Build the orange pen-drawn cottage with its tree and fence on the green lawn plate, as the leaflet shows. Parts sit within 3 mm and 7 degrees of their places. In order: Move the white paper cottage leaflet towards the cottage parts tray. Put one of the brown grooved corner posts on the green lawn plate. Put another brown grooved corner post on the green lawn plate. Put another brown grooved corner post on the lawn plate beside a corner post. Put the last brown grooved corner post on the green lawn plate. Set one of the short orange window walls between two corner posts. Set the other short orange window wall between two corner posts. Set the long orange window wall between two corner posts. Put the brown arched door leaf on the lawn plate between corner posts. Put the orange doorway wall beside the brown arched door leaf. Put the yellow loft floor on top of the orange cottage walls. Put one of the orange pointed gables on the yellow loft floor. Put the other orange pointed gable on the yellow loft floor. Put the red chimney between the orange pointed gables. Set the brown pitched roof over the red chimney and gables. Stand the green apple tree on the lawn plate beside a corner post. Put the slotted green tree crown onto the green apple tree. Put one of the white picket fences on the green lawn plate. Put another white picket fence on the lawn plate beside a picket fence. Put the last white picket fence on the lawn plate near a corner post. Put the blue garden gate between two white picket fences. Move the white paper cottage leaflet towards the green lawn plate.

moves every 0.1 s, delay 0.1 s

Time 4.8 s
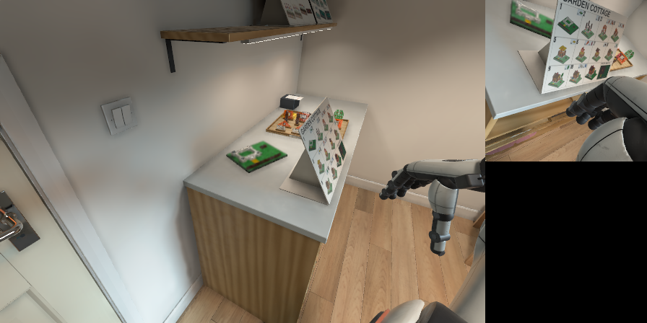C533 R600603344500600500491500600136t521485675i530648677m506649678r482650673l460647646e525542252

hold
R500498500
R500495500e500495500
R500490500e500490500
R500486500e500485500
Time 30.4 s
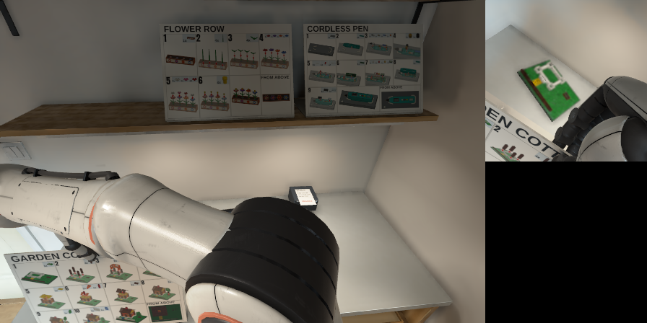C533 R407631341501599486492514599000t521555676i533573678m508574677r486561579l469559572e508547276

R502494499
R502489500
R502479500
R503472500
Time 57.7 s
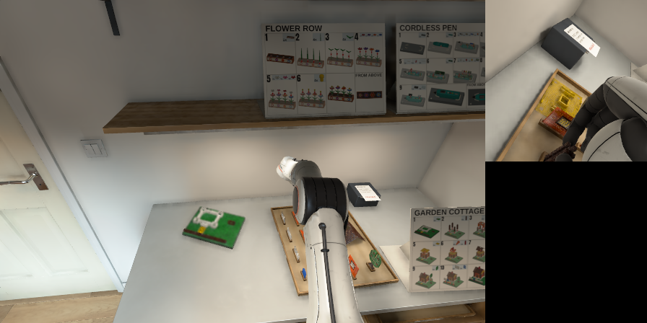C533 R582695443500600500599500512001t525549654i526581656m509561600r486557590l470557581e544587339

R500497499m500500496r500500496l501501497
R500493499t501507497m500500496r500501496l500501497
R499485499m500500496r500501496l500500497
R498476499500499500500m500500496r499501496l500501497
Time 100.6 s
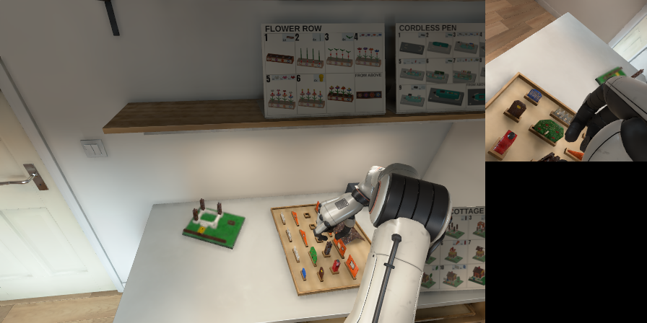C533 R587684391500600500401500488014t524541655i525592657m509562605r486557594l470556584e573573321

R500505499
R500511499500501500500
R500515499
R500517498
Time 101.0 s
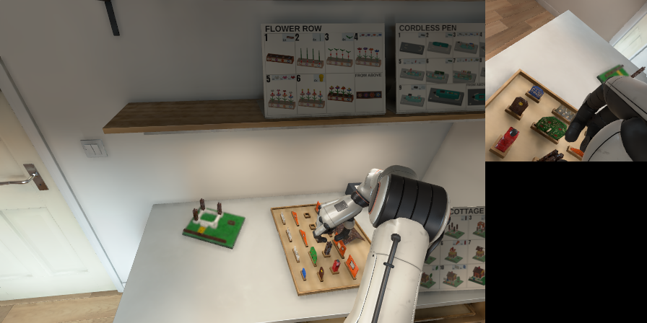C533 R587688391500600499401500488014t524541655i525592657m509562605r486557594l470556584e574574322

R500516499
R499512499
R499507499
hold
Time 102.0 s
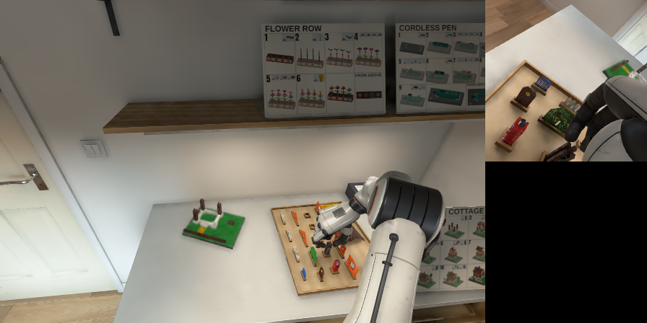C533 R587695391500600500401500488012t524543655i525590657m509562605r486557594l470556584e575577324

Rt500503500i501494499
Rt500502500i501494499
Rt500502500i501495500
Rt500503500i500495500
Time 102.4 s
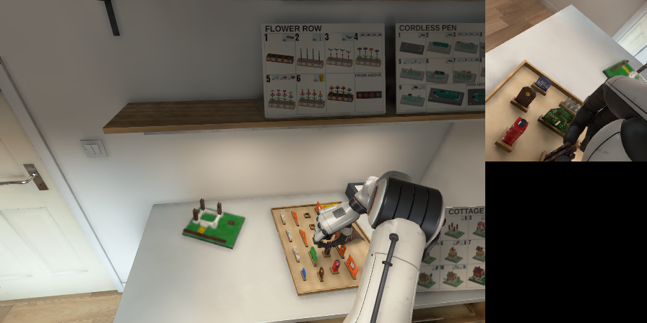C533 R587695391500600500401500488004t524547655i526583657m509562605r486557594l470556584e575577324

Rt500500499i500499499
Rt500503498i500497498m500500498r500501497l500500498
Rt501506497i501495496m500499495r500500496l500500496
Ri501494497r500500496l501501496
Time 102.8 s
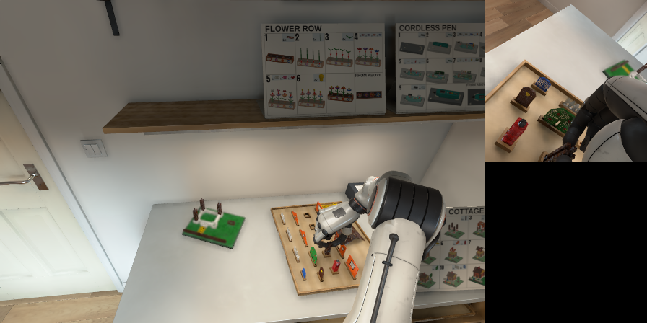C533 R587695391500600500401500488003t524548654i526581656m509562604r486557592l470556583e575577324

Rt501507498i501493498m500500495r500500496l501501496
R499498499i501493498m500500495r500500496l501501497
R499495499i501493497r500501496l501501497
R500490499m500500496r500501496l500501497
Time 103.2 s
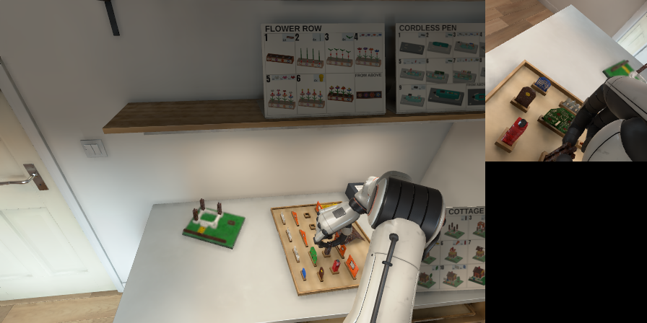C533 R587695391500600500401500488001t524548654i526581657m509561598r486557587l470557579e575577324

R499482499m500500496r500501496l500501497
R497474500500501500500
R490469502500502500500m500501496r500501496l500501497
R482468504500503500500
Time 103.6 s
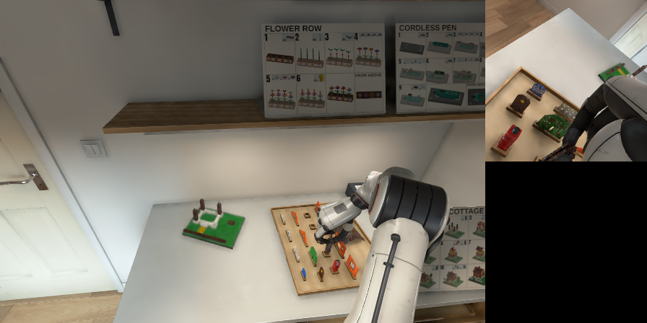C533 R587688391500600500401500489001t524548654i526580656m509561593r486558583l470558575e574573322

R472471508500503500500
R463476511500504501500m500502498r499502499
R456483512500505501500
R453490512500505501500
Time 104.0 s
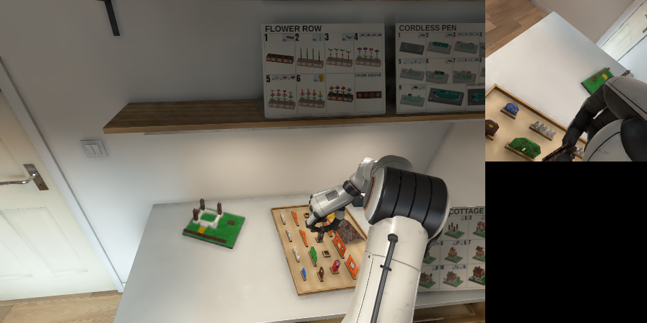C533 R575675395500600500400500494002t524548654i526580656m509563590r486559580l469559573e567567318

R451494513500505501500
R452496514501505501500
R451497514501506501500
R450497514501506501500
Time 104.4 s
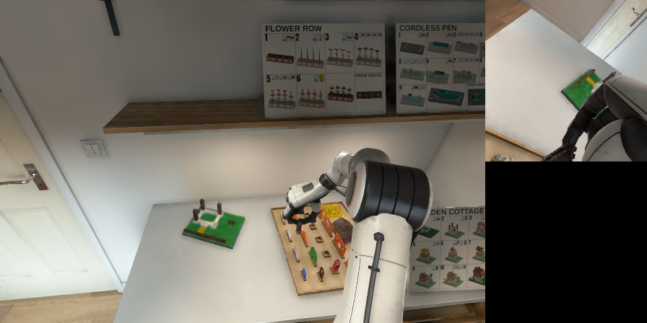C533 R552672402500600499400500503003t524548654i526580656m509564589r486560580l469559573e556563318

R451498514502506501500
R451498514502507502500
R450498513502507502500
R450497514502506501500
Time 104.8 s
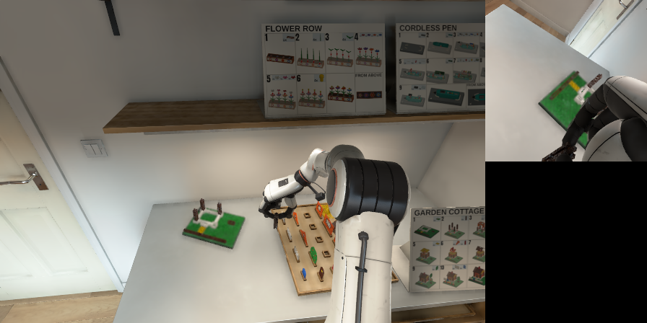C533 R530672408499600499401499513003t524548654i526580656m509564589r486560580l469559573e548561319

R451497514502506501500
R452498514501506502500
R451498514501506502500
R451498514502506501500
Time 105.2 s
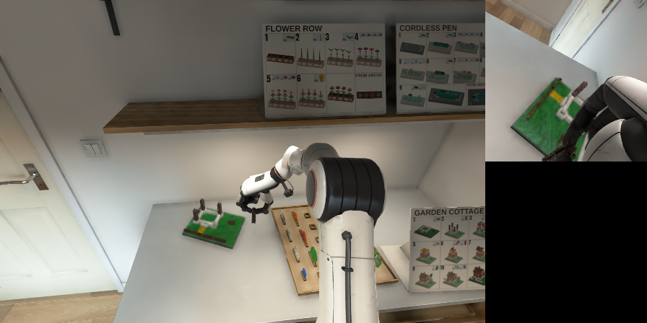C533 R511671414498600499402499521003t524548654i526580656m509564589r486560580l469559573e542562320

R450498514502506501500
R451498515502505501500
R454498514502504501500
R457498512502504501500
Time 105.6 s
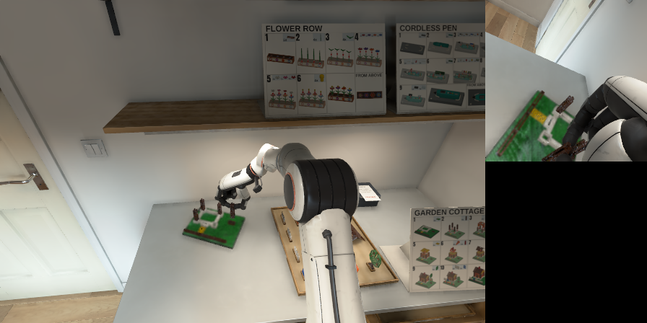C533 R487671421498600500404498530003t524548654i526580656m509564589r486560580l469559573e532565323

R463498510502503502500
R472498508502503502500
R482498506
R490498504
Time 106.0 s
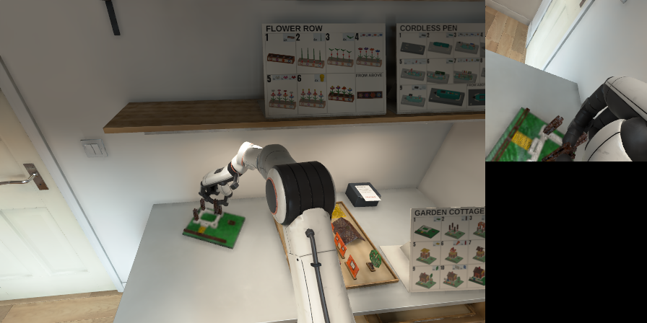C533 R472670426497600501406497534003t524548654i526580656m509564589r486560580l469559573e526568325

R496499502
hold
hold
hold
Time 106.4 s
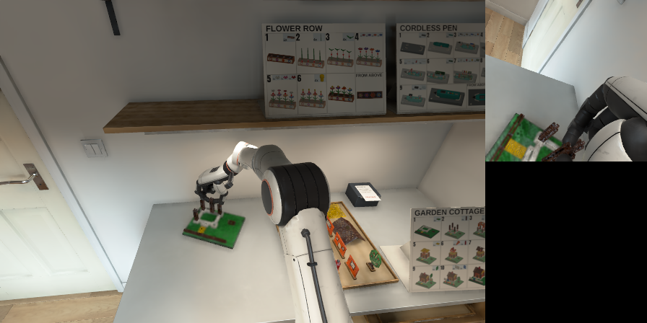C533 R470670427497600501406497534003t524548654i526580656m509564589r486560580l469559573e526569325

hold
hold
R503499499
hold
hold
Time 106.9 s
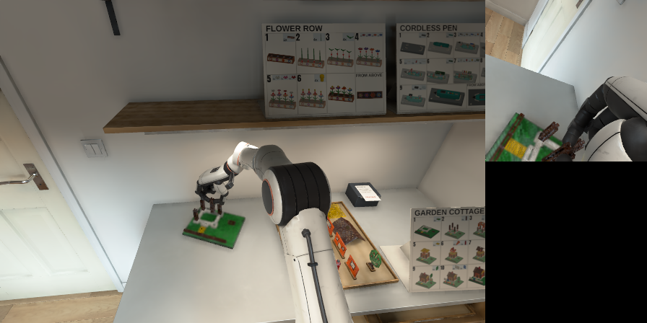C533 R470670427497600502406496534003t524548654i526580656m509564589r486560580l469559573e526568325

hold
R501503499
R502509498500500499500
R502518498499500499500
R501525499499500499500
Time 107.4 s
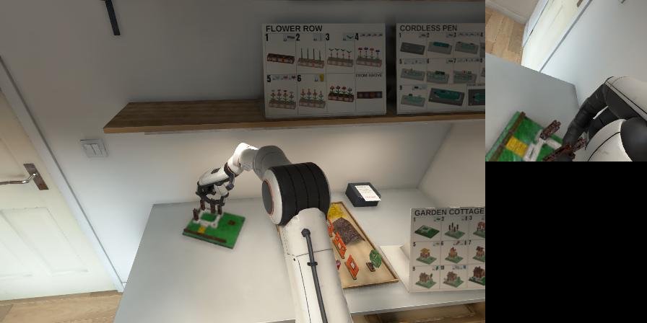C533 R471673426497600501406497534003t524548654i526580656m509564589r486560580l469559573e526570327

R501528499
R501527499
R501520499
R501512499
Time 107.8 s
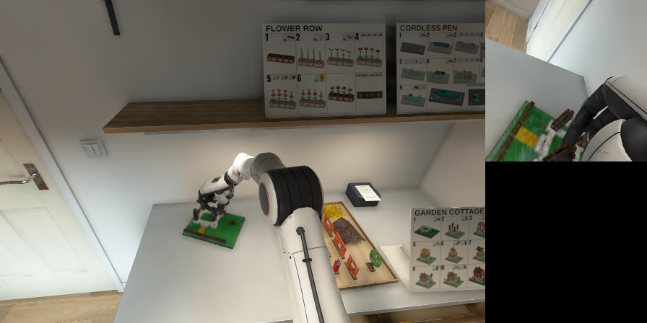C533 R471685426498600500406498534003t524548654i526580656m509564589r486560580l469559573e525574330

hold
R501500499
hold
hold
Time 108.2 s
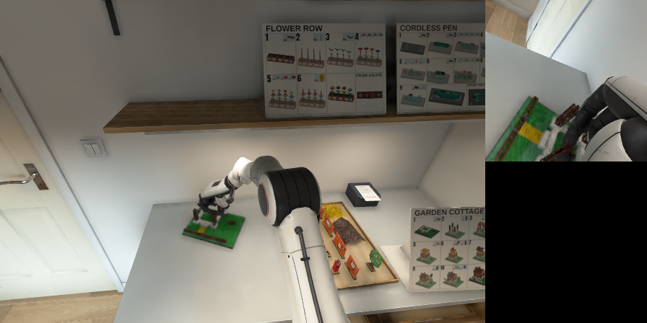C533 R471688426498600501406498534003t524548654i526580656m509564589r486560580l469559573e525575330

R501500499
R500500499500499500500
R500501499
R500501500
R500501500
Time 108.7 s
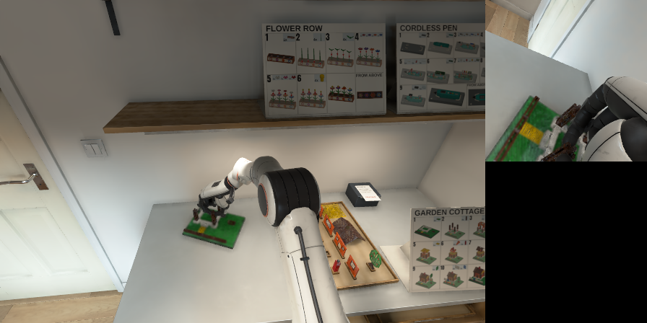C533 R471688426498600500406498533003t524548654i526580656m509564589r486560580l469559573e525575331

R500501500
R500501500
R500501501
hold
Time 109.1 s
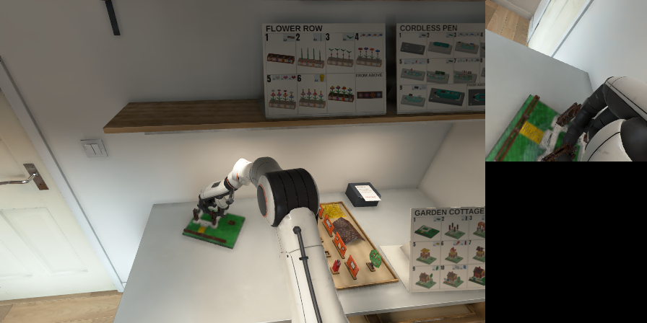C533 R470689427498600500406498533003t524548654i526580656m509564589r486560580l469559573e524576331

R500501500
R500502499
R501504499
R502504498
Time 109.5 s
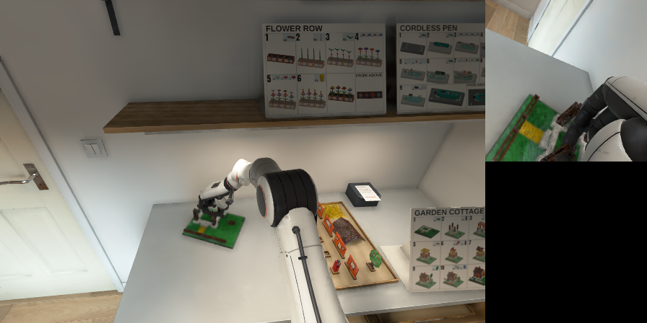C533 R470690427498600500406498533003t524548654i526580656m509564589r486560580l469559573e524577332

R502504498
R501504499
R501504499
R501503499
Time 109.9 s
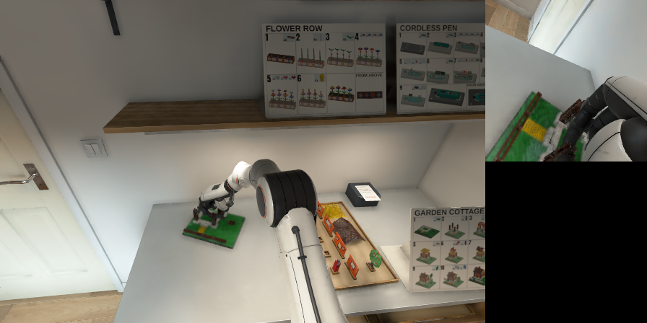C533 R470693427498600500406498533003t524548654i526581656m509564589r486560580l469559573e524578333

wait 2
Rt500505498i501494497r500501499
Rt500502499i500498499
Rt500499500i500501500r500499500
Rt500499500r500499500
Rt500498500i500502500
Rt501497500i500502500
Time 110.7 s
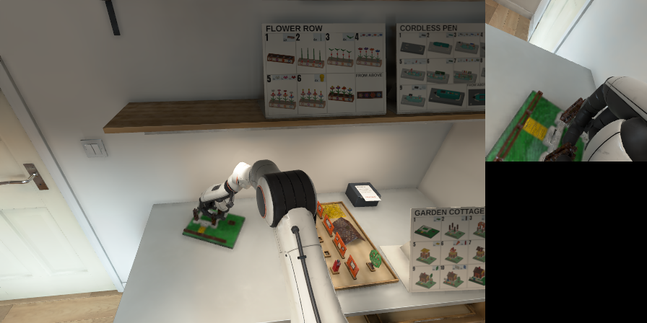C533 R470693427498600500406498533005t524547654i526582656m509564589r486560580l469559573e524578333

Rt500494501i499508500m500499503r500500502l500499502
Rt500494500i499509500m500499508r500497504l501498505
Rt500497500m500499508r500498508l500498504
Rm499500509r500499506l501498507
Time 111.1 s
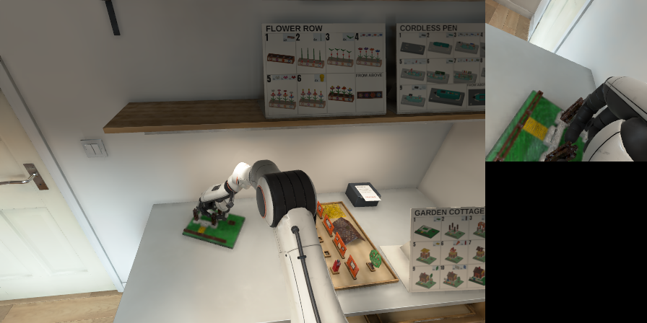C533 R470694427498600500406498533015t524541654i525591656m509563596r486557585l469557577e524578333

Rm499500508r500500504
Rm500499507r500500503l501499506
Rm500500503r500500503l501500503
R501495499m500500502r500500503l501500502
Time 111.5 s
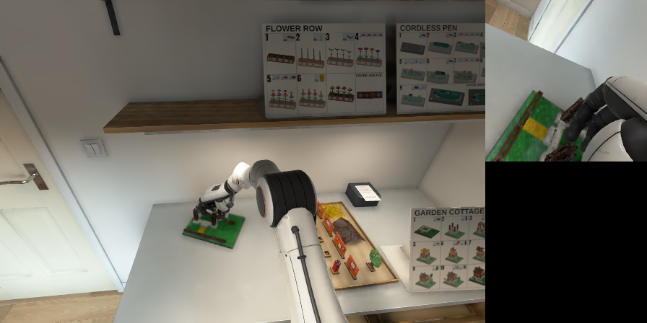C533 R470694427498600500406498533015t525541655i525592657m509562604r486557590l470555583e524578333

R501492499r500500503
R501485499l500500501
R500480499r500500502
R500474499
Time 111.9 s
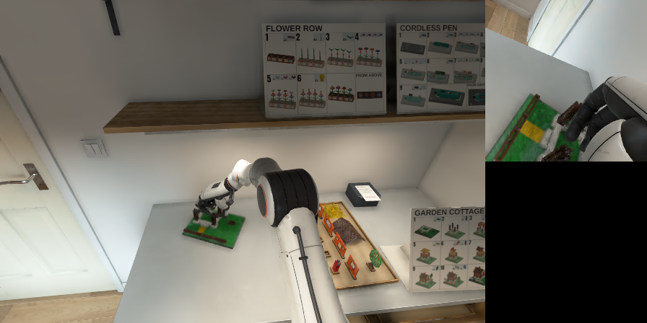C533 R470688427498600501406498533015t525541655i525592657m509562605r486557593l470556585e524575331

R501471499
R501472499
R501477499
R501485499
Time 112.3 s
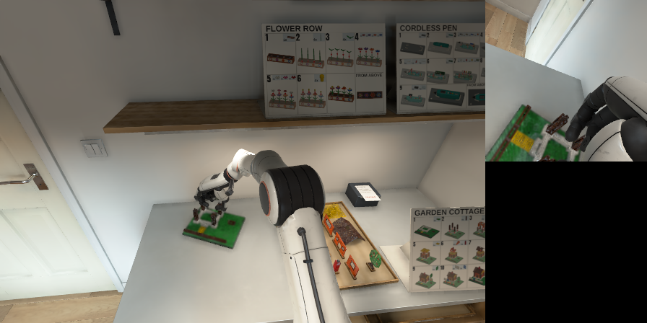C533 R470678427498600501406498533015t525541655i525592657m509562605r486557594l470556585e525572328

R501490500
hold
R501498499
R500499498500500501500
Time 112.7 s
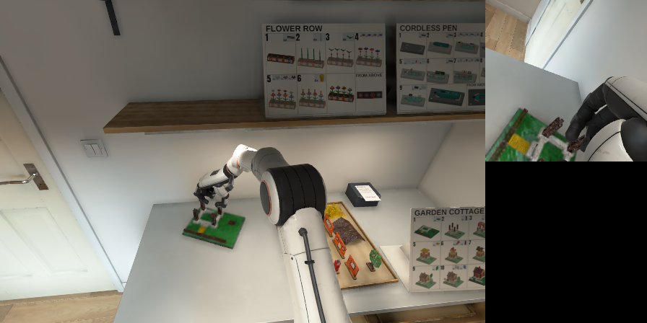C533 R470674427498600500406498533015t525541655i525592657m509562605r486557594l470556585e525571327

hold
R501499499
hold
Rt500497505i499504506m500500506
Rt500482518i499522519m499502528
Rt498461522i502541521m497530559
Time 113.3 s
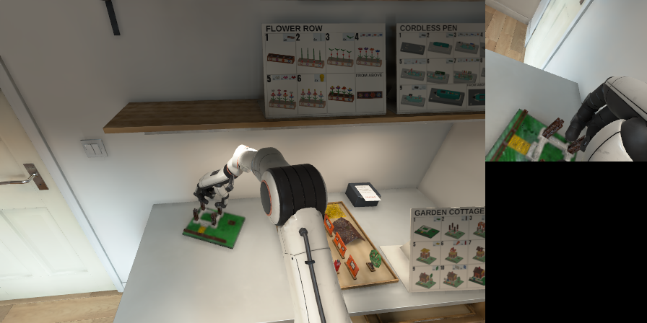C533 R470674427497600501406497533016t525540656i524594658m509562606r486557594l470556585e525570327

Rt500454514i505546511m499576563
Rt498464503i508530501m501573540
Ri508512498m503551511
Rt498493498i505503499m502522499
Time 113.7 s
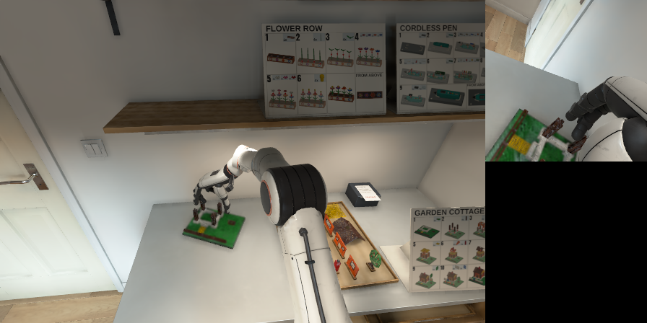C533 R470674427498600501406497533123t524492677i529645678m507627678r486557594l470556585e525571327

Rm501511499
hold
hold
R505499500500501500500t500510501i501499499m500494500
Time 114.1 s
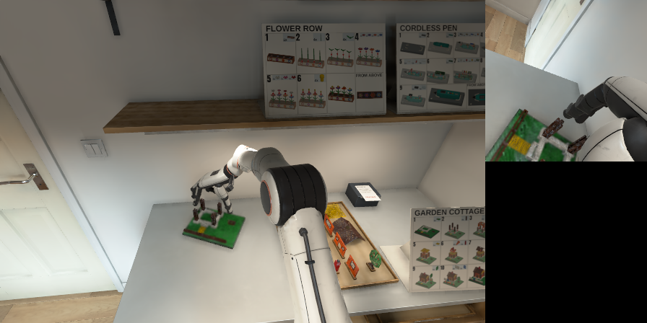C533 R470674427497600501406497533136t522485675i533643679m509649678r486557594l470556585e525570327

R510499501500503500500t500516501i501494499m500488500
R517499502499507500500t500516501i500494499m500488500
R523500502498510500500t499513500i500496498m500488500
R530499504498513500500t499514500i500493499m500488500
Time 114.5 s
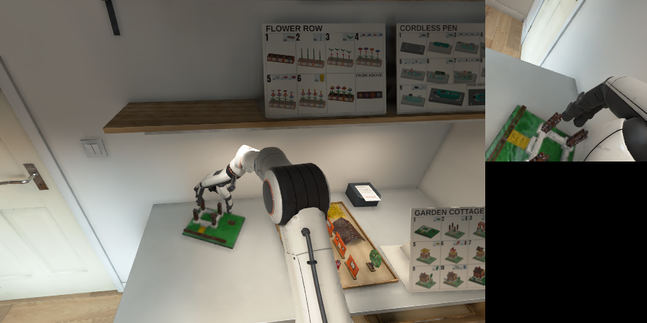C533 R475674428498600499409498540113t522501676i534635679m509637678r486557594l470556585e528569326

R533499505498515499500t500514500i500489500m500488500
R534499505497517498500t500513500i500489500m500488500
R533500505496517498500t500511500i500489500m500488500
R532500505496517498500t500509500i500489500m500488500
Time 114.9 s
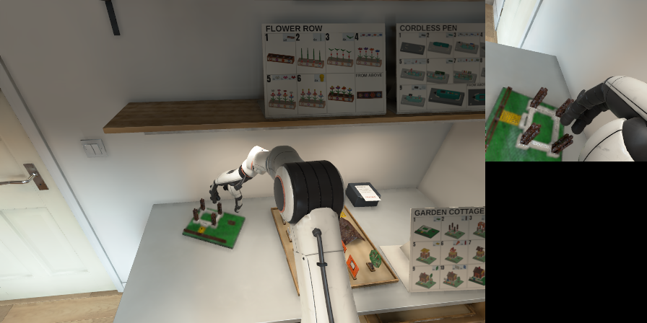C533 R489675430498600495421501561083t521518676i533623678m509621678r486557594l470556585e532566324

R530500504496518498500t500508500i500488500m500488500
R529499504496518497500t500508500i500488500m500488500
R528499504497517496500t500508500i500488500m500488500
R527500504497517496500t500508500i500488500m500488500
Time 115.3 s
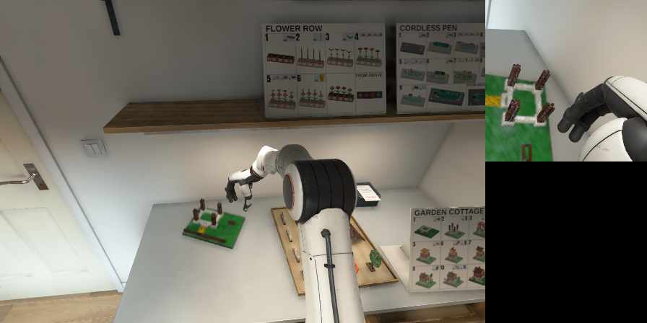C533 R501675432498599489438507578060t521527676i534610678m509607678r486557594l470556585e535564323

R527500504497517496500t500508500i500487500m500488500
R527499505497518496500t500509500i500487500m500488500
R526499504497518495500t500509500i500487500m500489500
R526499504498517495500t500510500i500494500m500495500
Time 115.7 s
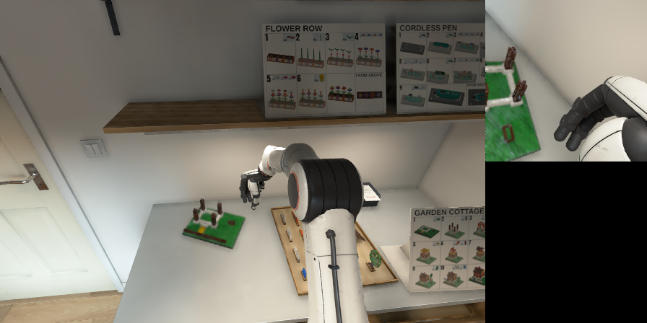C533 R514676434499599484465515592030t521539677i534591678m509590678r486557594l470556585e536563322

R525499504499517495500t500501500
R525499504499517494500t501506498i499495498m500495498r500500498l500500499
R525499503499518494500t500501500i500497500m500498500r499500500l501500500
R525499503499518494500t500503500
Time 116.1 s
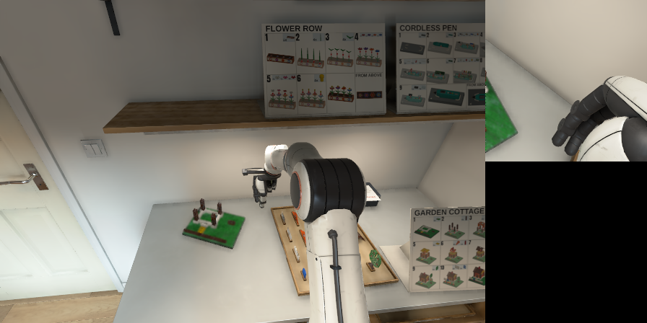C533 R524676435501598481488519597020t521545676i533586678m509585678r486557593l470556585e537563322

R525499503500517494500r500500501
R525500504501517494500t500506499i500496499m500497499r500500499l500500499
R525500503501517494500t501515496i499492497m500493497r500500496l500500496
R525500503501518494500t500500501i500501500m500501500r500500501l500499500
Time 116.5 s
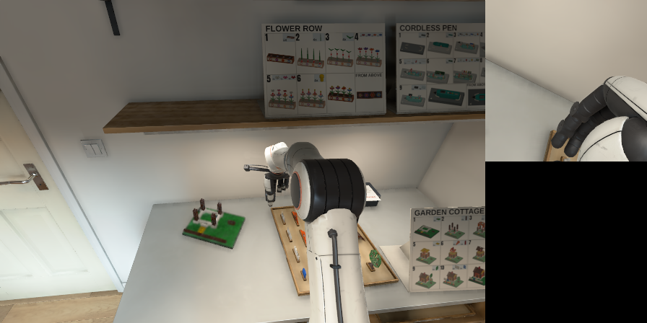C533 R537676437502598480520519596011t522550676i534582678m509582677r486557593l470556584e537564322

R525500503502518494500r500500502l500500501
R525500503503517494500
R525500502503517495500
R525499502503518495500t500499500
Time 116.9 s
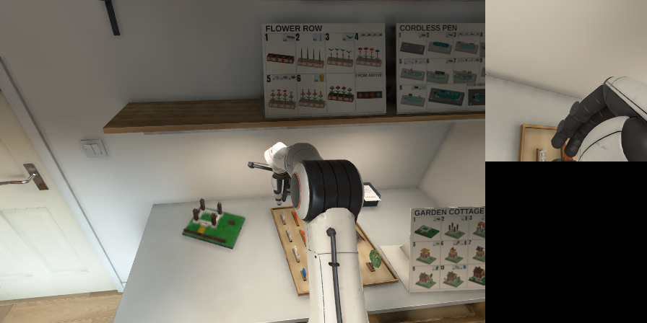C533 R548676439503598483546514588014t521549677i534584678m509584678r486557594l469555584e538566324

R526500502504518495500
R526500503504517495500
R526500503504517496500
R527500503504518496500
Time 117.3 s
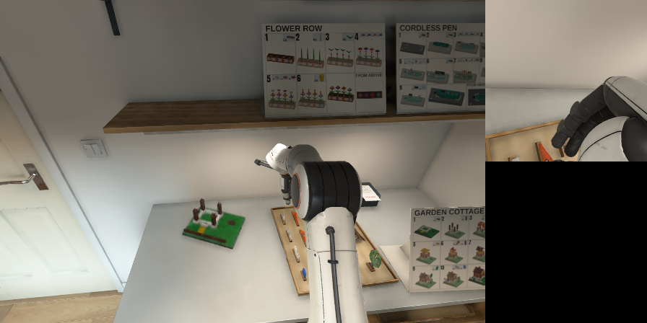C533 R558677440504599487566507575014t521549677i534584678m509584678r486557594l469556584e538568326

R528500502505518497500
R529500502505518497500
R529500502505517497500
R530501503504517498500
